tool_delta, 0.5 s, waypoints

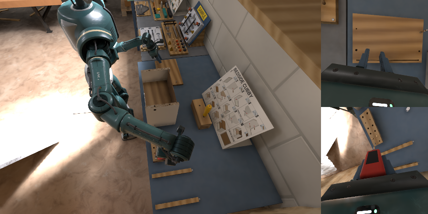R 23 646 165, -23 96 15, 97 24 -8, 42. L 4 807 954, 47 88 -1, -3 0 -100, 30. Base. Camera 1712, 1 85 53, 100 -1 0

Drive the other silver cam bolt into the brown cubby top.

R499504506500500500478 L500500499501500500500 B500500500
